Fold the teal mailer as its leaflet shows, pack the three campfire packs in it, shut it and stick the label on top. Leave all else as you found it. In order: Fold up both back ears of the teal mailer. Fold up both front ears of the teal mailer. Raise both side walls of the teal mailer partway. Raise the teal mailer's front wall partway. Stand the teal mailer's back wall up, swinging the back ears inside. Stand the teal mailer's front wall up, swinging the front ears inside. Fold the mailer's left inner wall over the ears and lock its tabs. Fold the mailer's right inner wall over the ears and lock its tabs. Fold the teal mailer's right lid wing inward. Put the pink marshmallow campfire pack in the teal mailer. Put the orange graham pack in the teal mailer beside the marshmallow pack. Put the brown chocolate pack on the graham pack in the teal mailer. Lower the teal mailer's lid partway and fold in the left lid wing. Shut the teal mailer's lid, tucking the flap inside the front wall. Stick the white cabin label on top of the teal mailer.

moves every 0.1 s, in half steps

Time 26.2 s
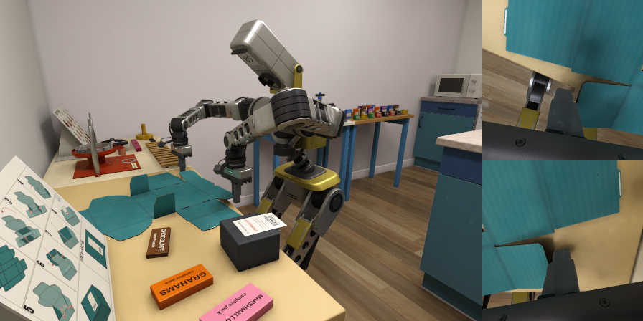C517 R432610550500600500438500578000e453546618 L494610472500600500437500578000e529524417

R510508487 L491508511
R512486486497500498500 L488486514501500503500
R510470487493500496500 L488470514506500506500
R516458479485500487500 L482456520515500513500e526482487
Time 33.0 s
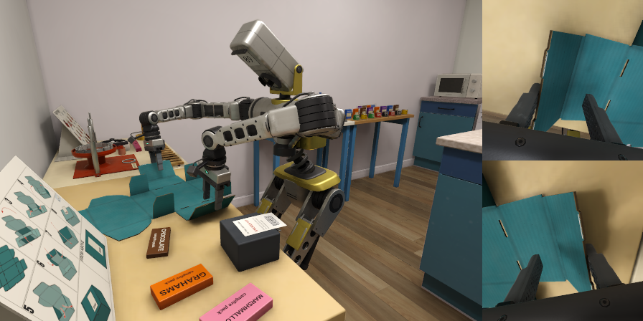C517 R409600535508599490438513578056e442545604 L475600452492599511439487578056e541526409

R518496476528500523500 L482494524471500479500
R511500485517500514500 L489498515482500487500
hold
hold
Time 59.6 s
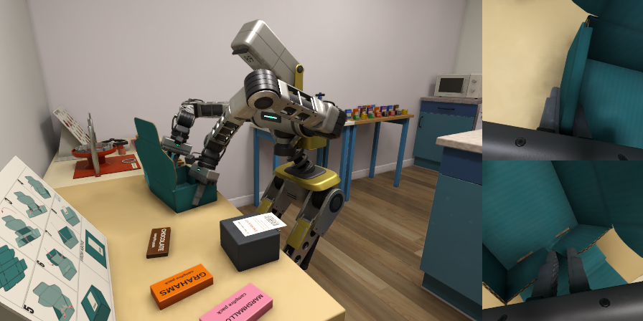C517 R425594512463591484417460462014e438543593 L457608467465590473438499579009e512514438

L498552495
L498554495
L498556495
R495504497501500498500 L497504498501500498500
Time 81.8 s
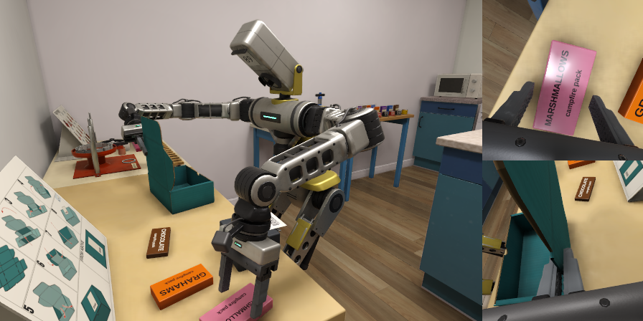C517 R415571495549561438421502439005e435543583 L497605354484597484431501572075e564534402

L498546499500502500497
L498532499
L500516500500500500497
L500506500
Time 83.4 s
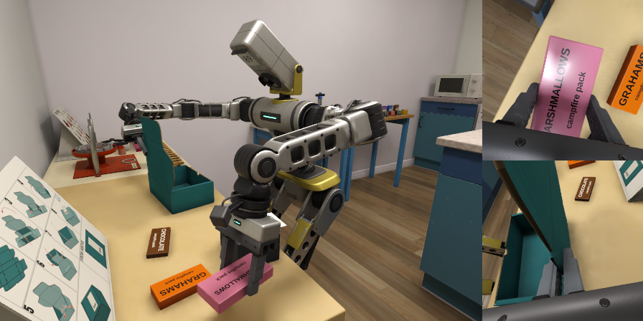C517 R415571495549561438421502439005e435543583 L497590356484597484431500573061e566530403

L480440588500502500500
L474474614
L470492626500504500500
L470500630
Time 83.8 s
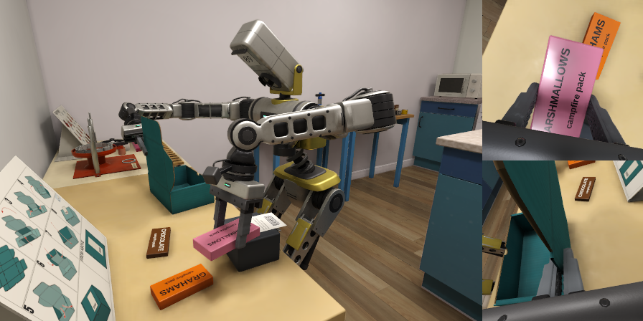C517 R415571495549561438421502439005e435543583 L491585380483597484433501574061e571524404

L470500630502504501500e485478506
L470500630
L470500630501504498500
L470500630501504498500
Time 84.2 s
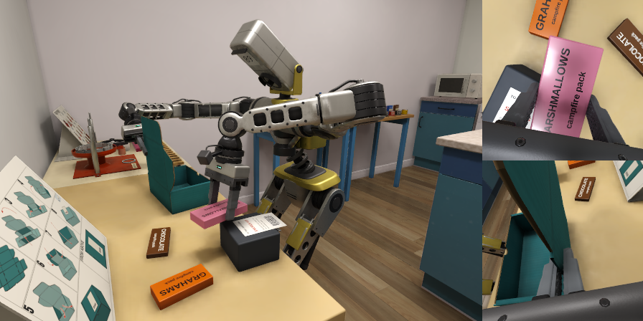C517 R415571495549561438421502439005e435543583 L485585408483597484435501576061e566520405

L468500629e440472517
L468500629502504501500e432470523
L466500628e424472528
L462500628502506501500e412476538
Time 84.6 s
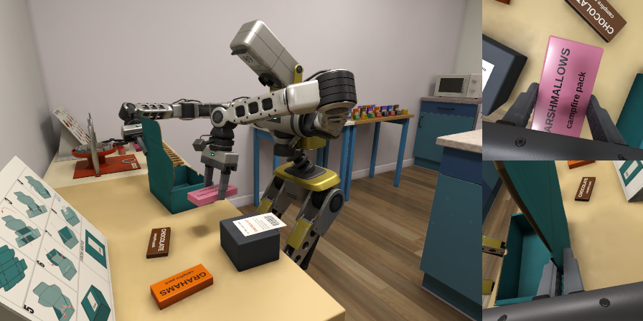C517 R415571495549561438421502439005e435543583 L478585436483597485437501577061e551514410

L457500625500506500500e405480545
L451500624500506500500e405482554
L447500622502506501500e404490563
L435500615502506501500e404500572
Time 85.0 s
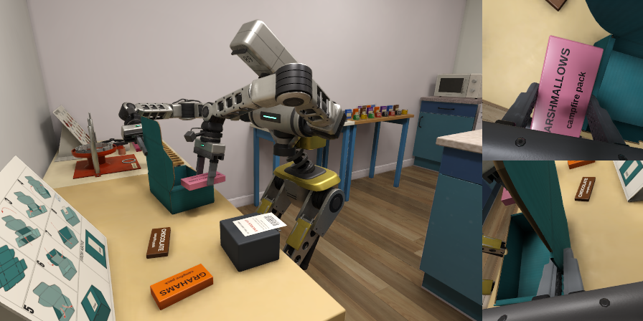C517 R415571495549561438421502439005e435543583 L469585459482597486440501580061e531510421

L424500606e408504581
L415502601500504500500e413512589
L413502600e419520594
L411506597502502501500e429528597
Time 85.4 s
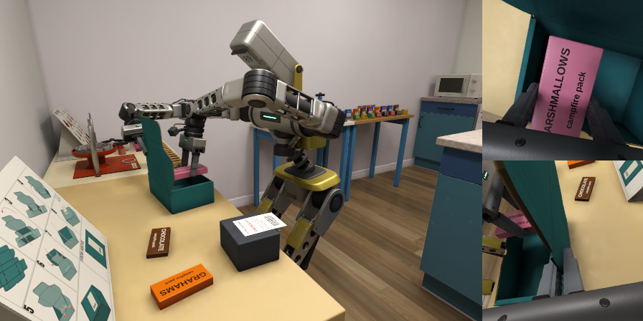C517 R415571494549561438421502439005e435543583 L450586484482597486442501581061e511513440

L413516589502502501500
L428556563
L448592535
L469600514
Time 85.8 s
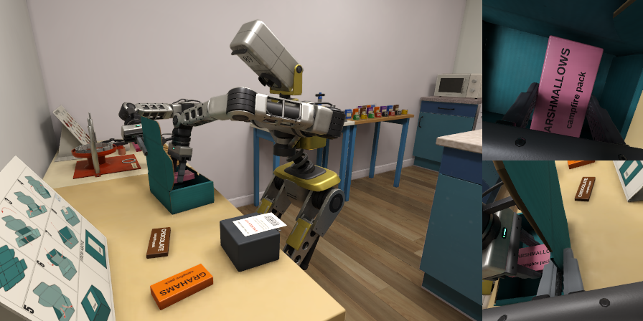C517 R415571494549561438420502439005e435543583 L436599497483598487442501582061e500524458

L483584506
L494558499
L499534497
L499514497
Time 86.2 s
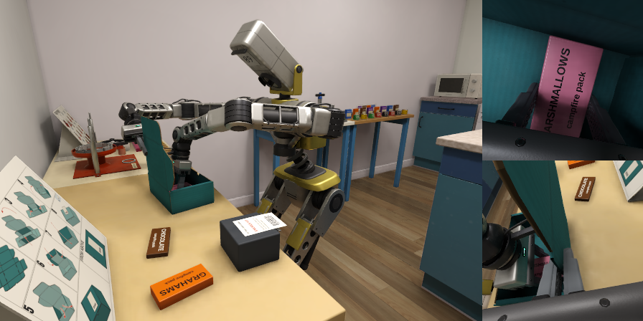C517 R415571494549561438421502439005e435543583 L435610497482597487443500582061e498533461

hold
hold
L498502499500500500516
hold
hold
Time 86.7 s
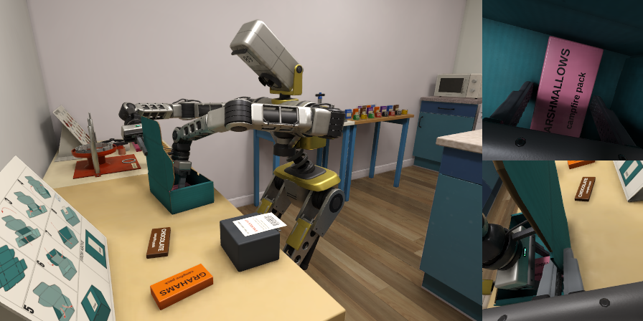C517 R415571495549561438421502439005e435543583 L435610497482597487443500582077e497533461

L500500500
hold
L500498500
L504476498
L511440497
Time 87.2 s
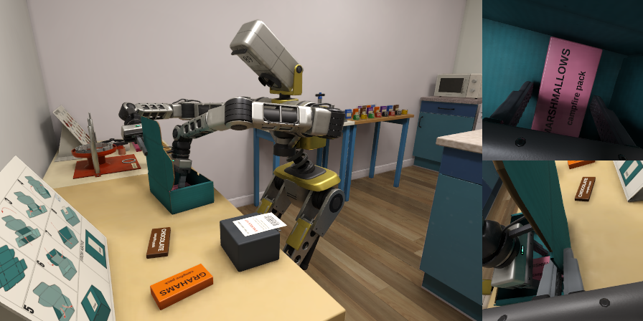C517 R415571495549561438421502439005e435543583 L436607497482597487443500582077e498532460

L523410492
L532392484
L549408459
L569450427e555442416
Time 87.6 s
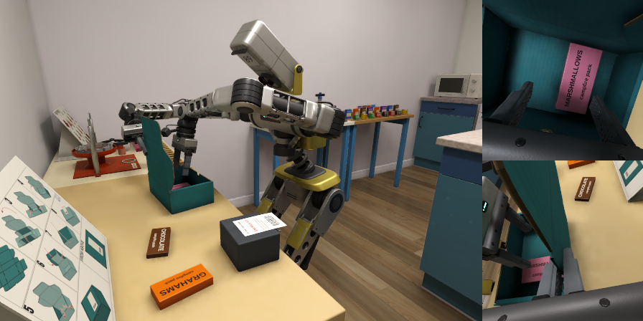C517 R415571495549561438421502439005e435543583 L444587491481597487443500582077e504518452

L583484402e568456401
L587496395
L586500393
L583502391
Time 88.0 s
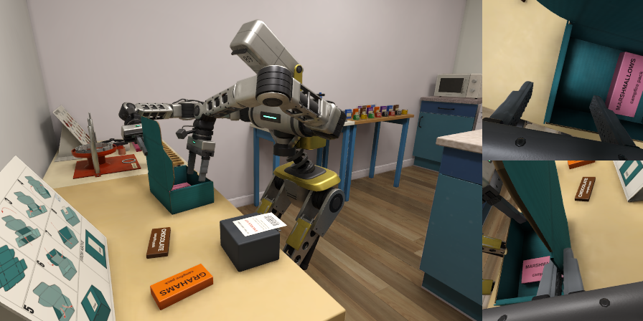C517 R415571495549561438421502439005e435543583 L462586469481597487443500582077e520511430

L574502386
L562502379e600504428
L553504374499498497500e599510439
L542504372e597518447
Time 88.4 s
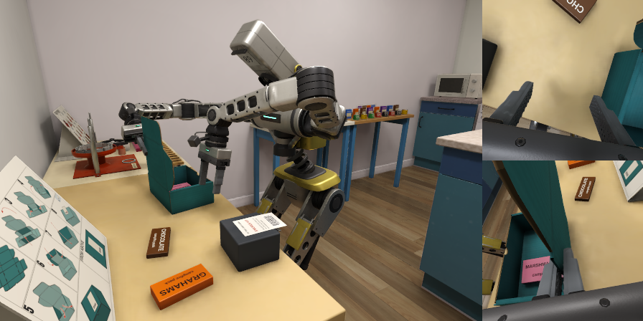C517 R415571495549561438421502439005e435543583 L475586443482597487442500582077e541512414

L526506370e578526459
L501510369500498500500e552528472
L480514369
L468514369
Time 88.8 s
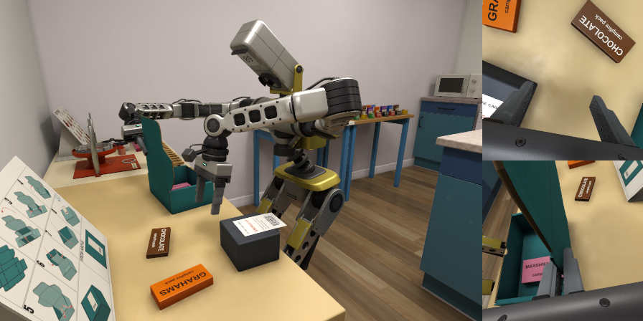C517 R415571495549561438421502439005e435543583 L475588415482598487442500581077e553518407

L466514370
L465514372
L467518371
L472524371
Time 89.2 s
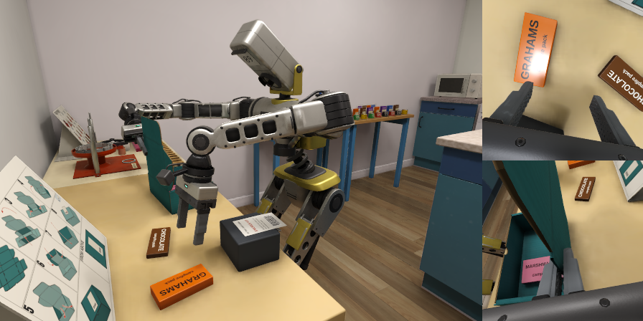C517 R415571495549561438421502439005e435543583 L468591387482598487441500581077e549525407

L483530387497498501500
L497534416
L503526451
L502512480
